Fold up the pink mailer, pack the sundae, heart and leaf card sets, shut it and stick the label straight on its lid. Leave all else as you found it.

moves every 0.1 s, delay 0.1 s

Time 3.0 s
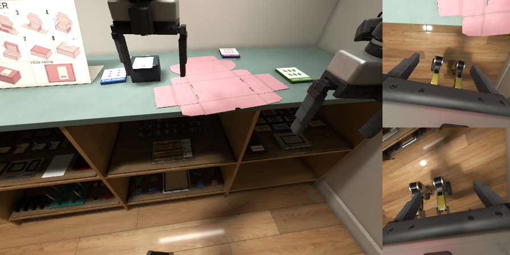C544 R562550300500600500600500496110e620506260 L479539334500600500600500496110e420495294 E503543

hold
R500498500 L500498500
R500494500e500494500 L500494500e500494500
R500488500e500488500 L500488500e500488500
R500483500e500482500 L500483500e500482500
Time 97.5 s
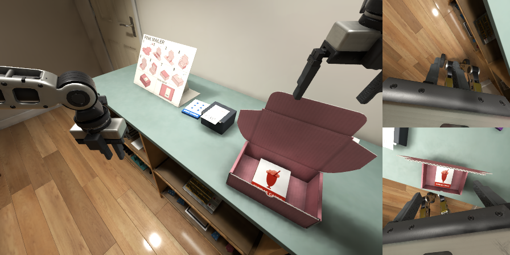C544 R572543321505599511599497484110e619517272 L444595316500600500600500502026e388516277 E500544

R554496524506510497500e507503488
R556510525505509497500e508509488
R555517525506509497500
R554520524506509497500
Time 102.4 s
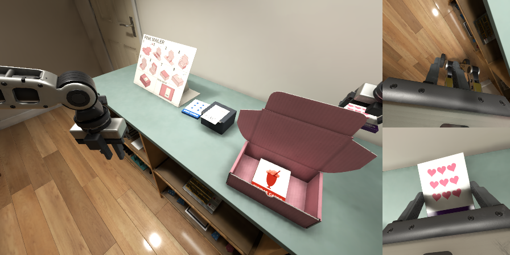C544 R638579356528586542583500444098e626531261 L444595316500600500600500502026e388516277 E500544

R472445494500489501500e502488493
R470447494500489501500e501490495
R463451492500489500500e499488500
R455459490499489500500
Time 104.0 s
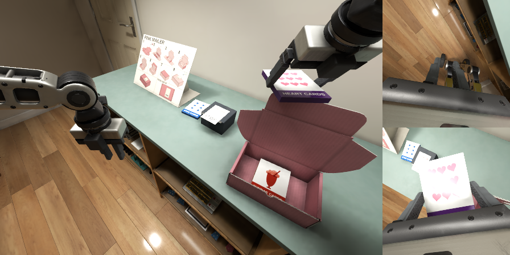C544 R555544333501586550600499498098e618517274 L444595316500600500600500502026e388516276 E500544

R489499497
R497500499500499500500
hold
hold
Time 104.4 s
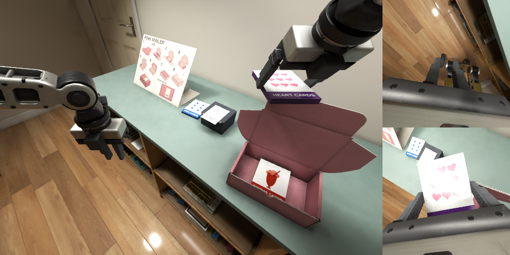C544 R551544332499587550600500501098e615516277 L444595316500600500600500502026e388516277 E500544

B500500497
B498500487
B496500473
B495500459
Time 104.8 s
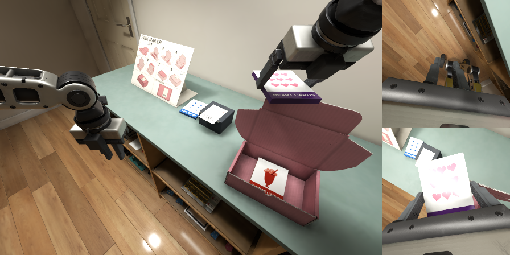C544 R551544332500587550600500501098e615516277 L444595316501600500600499502026e388516276 E501544

L501500500 B494500448
R501500500 L501500501 B493501439
B492501432
R501499499 B491501427
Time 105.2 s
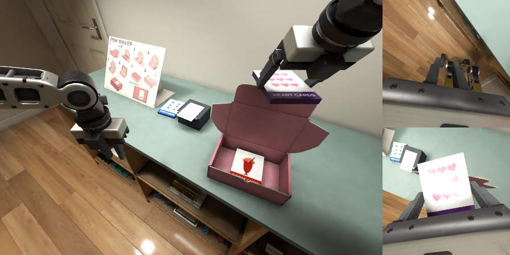C544 R551544332499587550600500501098e614516280 L444595316500600500600500502026e387516274 E500544

L501500500 B490500425
B491500426
B492500431
B493501438
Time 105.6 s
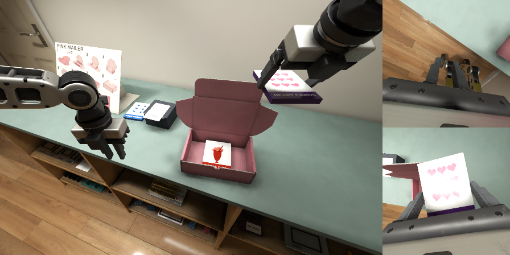C544 R551544332499587550600500501098e613516280 L444595316500600500600500502026e387516274 E500544

R499500500 L499500500 B493501447
B495500458
R499500500 L499500499 B496500471
B498500485
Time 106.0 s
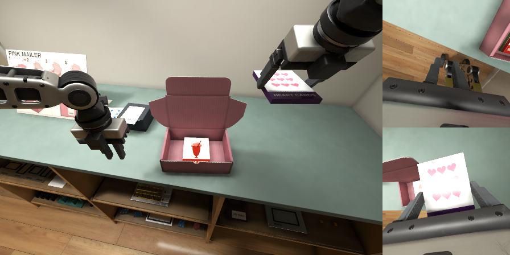C544 R551544332499586550600500501098e615516277 L444595316500600500600500502026e388516277 E500544

R498500501 L498500500
hold
hold
hold
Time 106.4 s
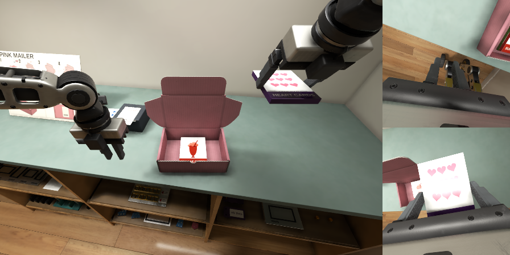C544 R551544332500587550600500501098e615516277 L444595316500600500600500502026e388516276 E500544

R499501500
R494506501
R487513502
R476524504
R467535505
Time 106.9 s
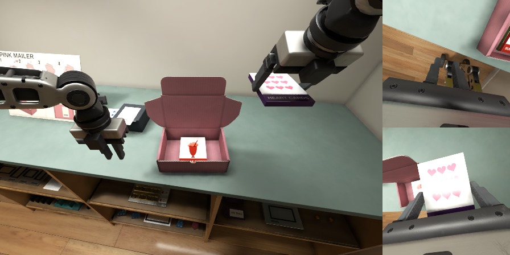C544 R547548333500587550600500501098e612517281 L444595316500600500600500502026e388516276 E500544

R461542506
R458545507
R457545507e467514530
R456545507e464514528
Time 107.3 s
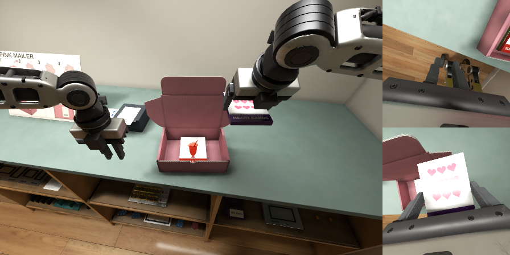C544 R532564335500587550600499501098e602521291 L444595316500600500600500502026e388516276 E500544

R457545507
R457545507
R459543506
R463539506
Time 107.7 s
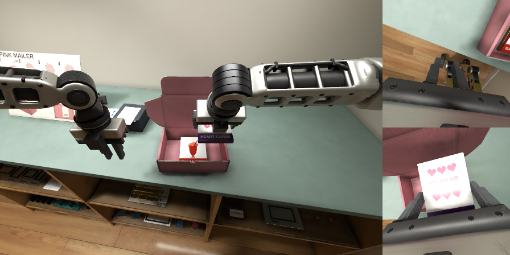C544 R511586337500587550600500501098e580532304 L444594316500600500600500502026e388516276 E500544

R472529505
R482518503
R492508502
hold
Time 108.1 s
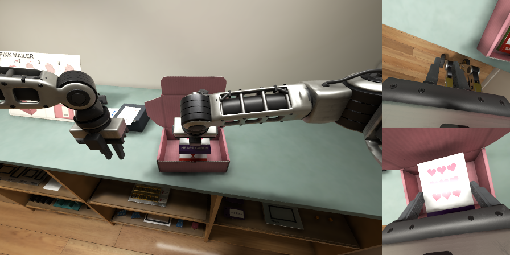C544 R501597339500587550600500501098e572537306 L444594316500600500600500502026e388516276 E500544

hold
hold
hold
R500506504 L501496504500504500510
R500514507e498505500 L503491508501510499500
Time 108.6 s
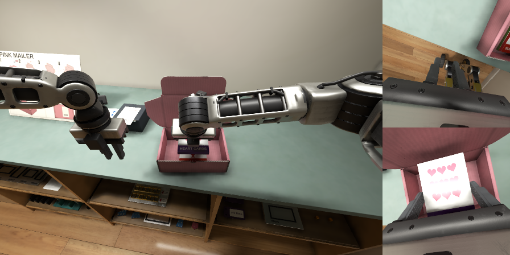C544 R500598340500587550600500501098e572538306 L444594317501600500600499500031e388516277 E500544

R500525507e496509500 L506484515502517498500
R500532504 L508479520503523497500
R501531501 L510476523503526497500
R500524500 L510476524503527497500
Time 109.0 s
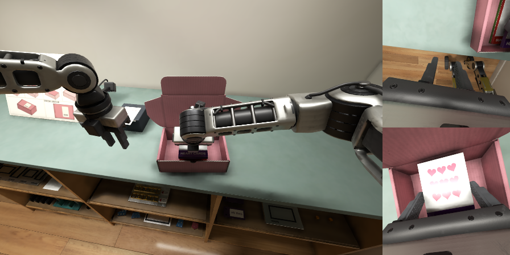C544 R500609342500587550600500501098e570542306 L447587323504600503596497474036e389515278 E500544

R500517500 L509476523503527498500
R500511500 L509477523503527498500e511493509
L510478524503528497500e512494510
R500501500500499500513 L511480526503528497500e513496511
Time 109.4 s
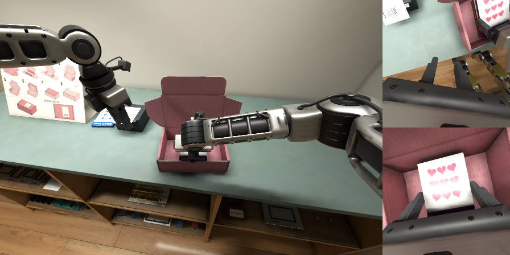C544 R500616342499587550600500501098e569547305 L451576335510599504575495434036e395512282 E500544

L511483527503527497500
R500499500500500500500 L511485528503527497500
R500493500 L512488529503527497500
R500486500 L512489529503527497500
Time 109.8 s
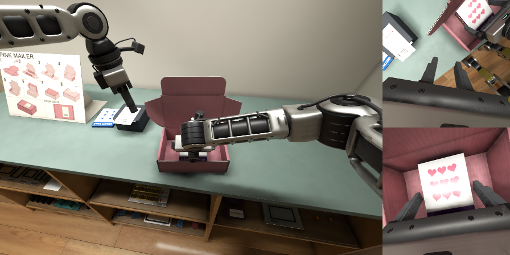C544 R500615342499587550600500502110e569547305 L455570345516599503547495412036e400512287 E500544

R500476500 L512491529503527497500
R500469499e505481502 L512492528503526498500
R500468496e504480502 L509494523503520498500
R502470493499499500460e505482501 L506496515502513499500
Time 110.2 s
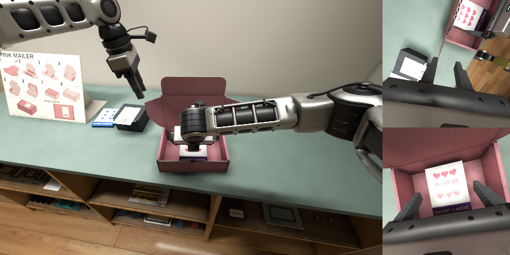C544 R500604341499586550600500502110e571542306 L460566358520598500510498401036e410515295 E501544

R507470494498490498460 L502498507501506499500e508499503
R514469497497480497460 L501499502501502500500
R519466498496474496465
R521466497495472496500
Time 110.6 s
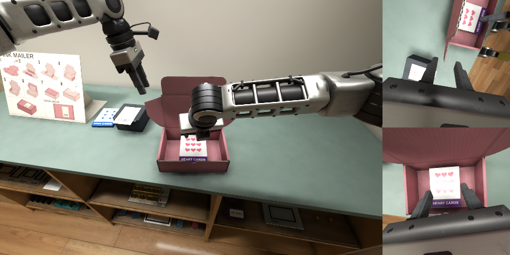C544 R505591339492588547598497521047e578533305 L461565361521598499501499400036e415515297 E501544

R521466499495471496500
R522468502495471495500
R523472506495471495500
R524476510495471495500
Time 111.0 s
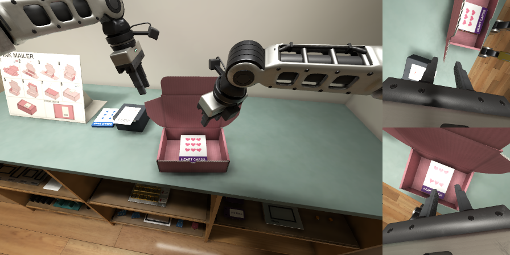C544 R514576339481592534580494560037e592525299 L461565360521598500502499400036e415515297 E500544

R526481516495471495500
R527486521495471495500
R528490525496471496500
R528492527496471496500
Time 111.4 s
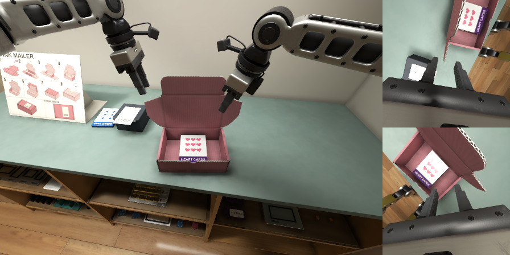C544 R525569347476595518547496588037e597523295 L461565360521598500502499400036e415515297 E500544

R528493528496471495500
R527493527496472495500e478494513
R522494522497479496500
R515496515498486497500
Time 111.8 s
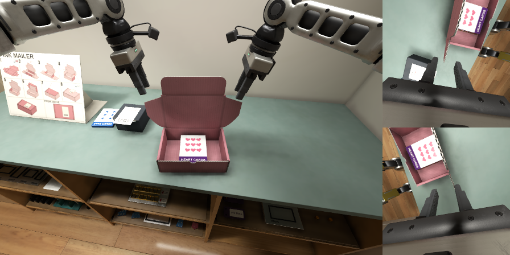C544 R537566360478597500505501600037e589523300 L461565360521598500502499400036e415515297 E500544

R508499507500492499500
hold
R501500501
R500500501500501499500
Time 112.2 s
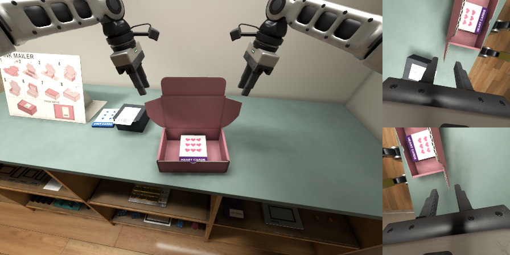C544 R539565362478598499498501600037e587523301 L461565360521598500502499400036e415515297 E500544

R499500500
hold
R500502500 L500502500
R498511501 L502511500
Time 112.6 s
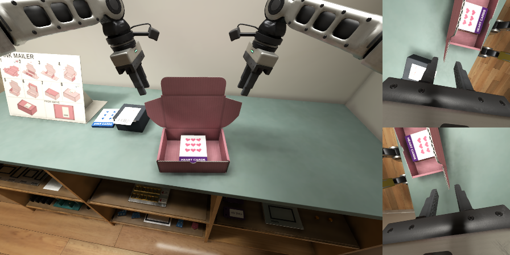C544 R539565362479598499499501600037e586523301 L461565360521598500502499400036e415515297 E500544

R496522500500500500490 L505522500500500500490
R494528500 L506528500
R494528500500500500484 L506528500500500500482
R495521500 L505521500
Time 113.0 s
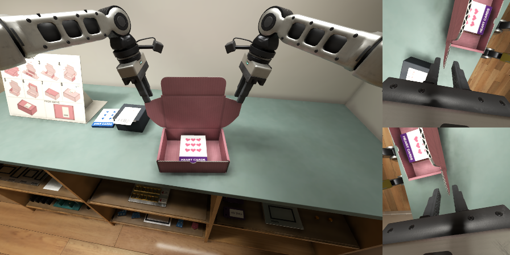C544 R537575362479598499499501600019e587527301 L463575360521598500502499400018e415519298 E500544

R497513500500500500482 L503513500500500500482
L501505500
R500503499 L500503499500499500500
R499503498500505500500 L500503498500495500500
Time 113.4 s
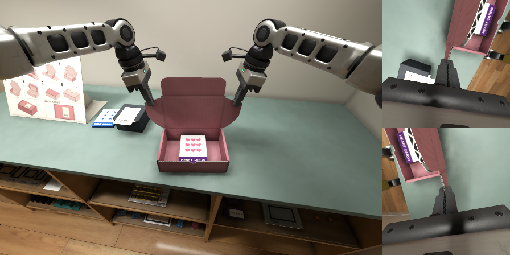C544 R536579362479598499498501600002e586530302 L464579361521598500502500400002e415522299 E500544

R499503497500511500500 L501503497500490500500
R499503494500518500500e511497494 L501503494500482500500e490494494
R498503491500525500500e515495492 L502503491500475500500e487491491
R496503489501530500500e516496491 L503503489501470499500e486491491
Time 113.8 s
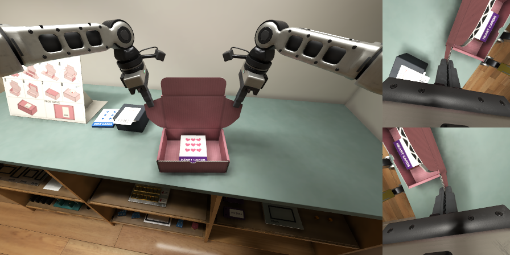C544 R536578359480598505523500597002e591528299 L464578358520598506527501404002e411519297 E500544

R495503489501532501500e514497492 L505503488501468499500e488490491
R494504489501533501500e510496494 L506504489501467499500e492488492
R493504490502534501500 L507504489502467499500e497488495
R492504491502534501500 L508504490502467499500
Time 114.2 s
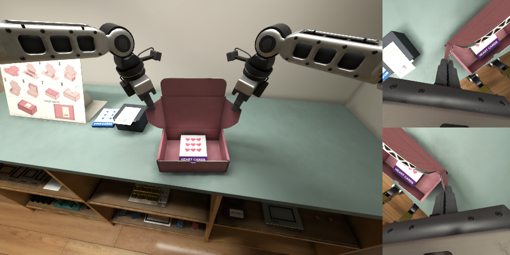C544 R534579355483597516561497579002e595527297 L466579354516597517563503423002e408515294 E500544

R491504492501533502500 L509504491501467498500
R490504492502533502500 L510504491502467497500
R490505492503533502500 L510505491503467497500
R490506492505532503500 L511506491505468496500
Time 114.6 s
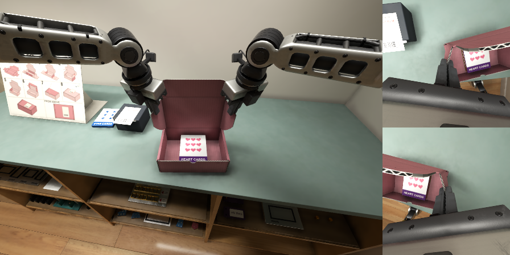C544 R531579351491596527591497541002e596525296 L469579350508596527592503462002e409511293 E500544

R490507491507530504500e495498503 L510507490507470496500e512489502
R491507490509527505500e495500503 L509508490509474495500
R493508490511522505500e497502502 L508509490511478495500
R495510490512515503500 L505511489513485496500
